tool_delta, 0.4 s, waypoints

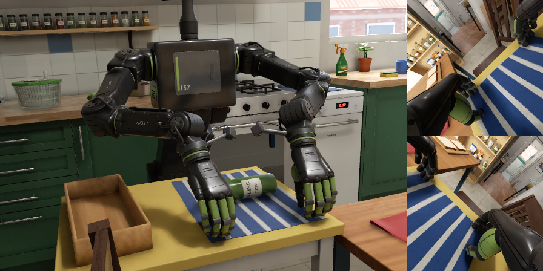R 13 378 742, 0 100 1, 46 1 -89, 40, tips 15 19 124, 21 74 126, 4 75 125, -12 75 122, -28 77 109. L 213 377 803, 0 100 0, -13 0 99, 40, tips 15 -19 124, 21 -74 125, 4 -74 126, -12 -75 121, -28 -77 110. Base. Camera 395, -1 24 97, 100 5 0

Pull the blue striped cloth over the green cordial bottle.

R500500506500500500501t500500500i500500500m500500500r500499500l500500500 L500500506501500500499t500500500i500501500m500500500r500500500l500500500 B499500500
